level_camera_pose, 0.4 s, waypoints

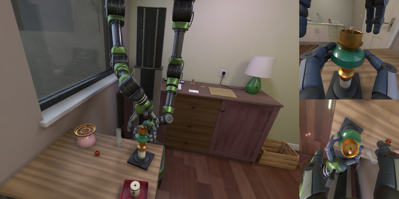R -7 441 635, 0 100 0, -97 0 -23, 126, tips 0 -75 146, 12 74 147, -12 74 147. L -8 498 636, -36 -1 -93, -93 2 36, 67, tips 0 42 145, 12 -39 146, -12 -44 146. Base. Camera 1420, 2 41 91, 100 -6 0
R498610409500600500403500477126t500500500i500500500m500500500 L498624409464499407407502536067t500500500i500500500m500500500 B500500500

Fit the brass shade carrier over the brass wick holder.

R487596413500600500400500495126m500501500 L498624409464499407407502536053t500459488i500530494m500537491
